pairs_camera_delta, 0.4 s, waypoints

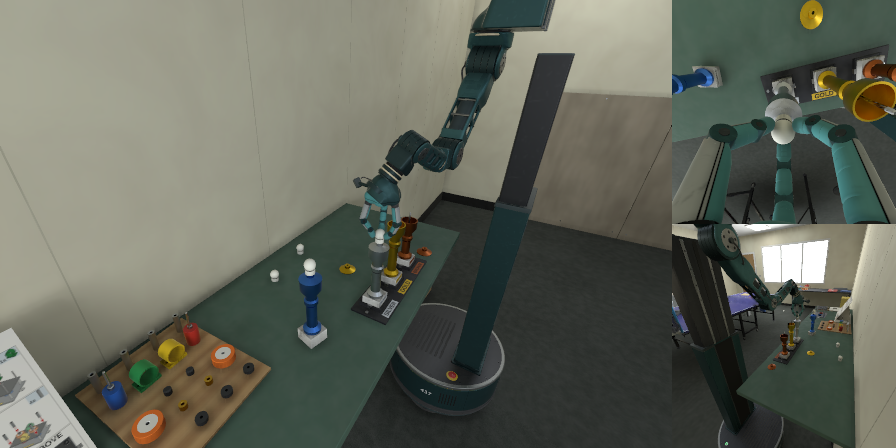R 123 20 886, 0 89 47, 97 -12 23, 25, tips 0 -21 153, 17 10 152, -18 11 153. Base. Camera 697, 1 -88 -47

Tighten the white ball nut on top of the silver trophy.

position x=+0 y=+2 z=+1 rotation rx=+0.0 ry=+46.1 rz=+24.8 grip=-15 thumb thumb_x=+0 thumb_y=+6 thumb_z=-2 index index_x=-1 index_y=-1 index_z=+1 middle middle_x=+6 middle_y=-4 middle_z=-1 | base forward=+0 left=+0 turn_left=+0.0
